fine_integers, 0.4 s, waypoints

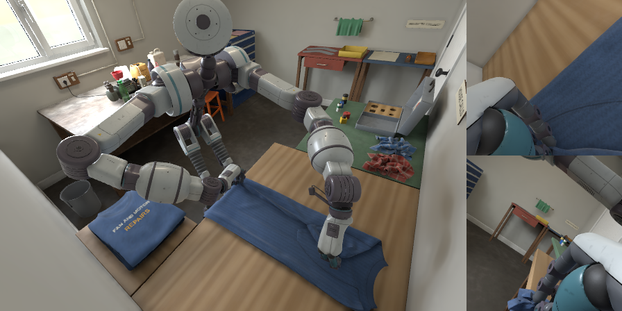R 470 -122 33, -13 46 -88, -25 84 48, 0, tips 23 52 151, 32 69 154, 6 67 153. L 967 -106 38, 21 22 -95, -34 93 14, 0, tips 20 -55 150, 32 -68 155, 5 -65 153. Base. Camera 1077 -550 797, -64 44 -63, 61 78 -8
47044,-12249,3333,4243,-29519,-7508,0,2269,5213,15103,3151,6872,15430,609,6670,15311,96741,-10587,3760,-4791,28435,2755,0,1995,-5545,15049,3191,-6839,15489,519,-6538,15338,0,0,0

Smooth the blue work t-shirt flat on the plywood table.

47420,-13569,3342,4228,-29514,-7503,0,2546,7664,14007,2898,4942,14632,657,5930,14930,96880,-10922,3765,-4803,28426,2766,0,2497,-7717,13997,2870,-4819,14588,613,-5825,14913,1,-16,2
